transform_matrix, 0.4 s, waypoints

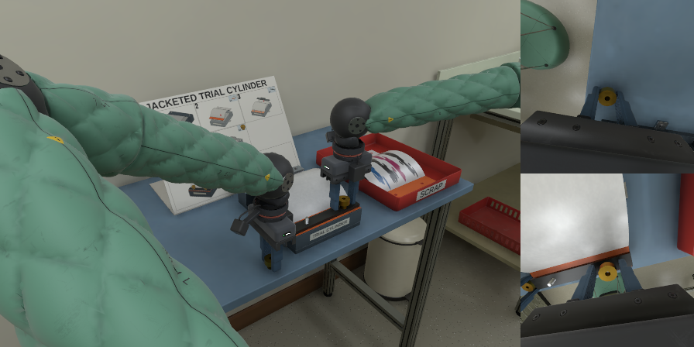R 665 -269 76, -1 0 -100, -13 -99 0, 41. L 660 -47 19, 0 0 -100, 99 -10 0, 28. Base. Camera 150 355 597, 70 -52 -49, -60 -80 -2
right matrix: 0.991 -0.133 -0.007 0.665 -0.133 -0.991 0.004 -0.269 -0.007 -0.003 -1.000 0.076; gripper: 0.041
left matrix: 0.103 0.995 -0.003 0.660 0.995 -0.103 0.000 -0.047 -0.001 -0.003 -1.000 0.019; gripper: 0.028
base: 0.000 0.000 0.000

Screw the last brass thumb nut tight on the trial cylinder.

right matrix: 0.717 0.697 -0.006 0.665 0.697 -0.717 0.006 -0.269 0.000 -0.009 -1.000 0.077
left matrix: 0.088 0.996 -0.001 0.659 0.996 -0.088 0.002 -0.047 0.002 -0.001 -1.000 0.018; gripper: 0.015
